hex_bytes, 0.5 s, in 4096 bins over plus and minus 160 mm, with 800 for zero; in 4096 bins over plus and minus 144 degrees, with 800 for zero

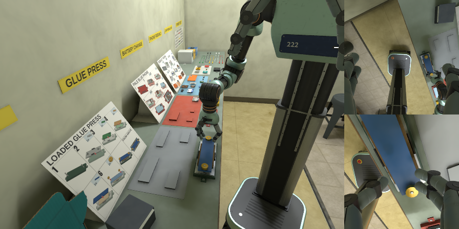R 140 560 716, 1 100 0, -83 0 56, 41, tips 0 -30 146, 12 29 147, -12 29 146. L 162 73 293, 0 100 0, -78 0 63, 126, tips 0 75 145, 12 -74 147, -12 -74 147. Base. Camera 663, -3 51 86, 100 5 0

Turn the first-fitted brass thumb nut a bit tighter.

B5070F80A7FB8035A9AC9800800800800800800800800800800800800800800800000800800800800800800800800800800800800
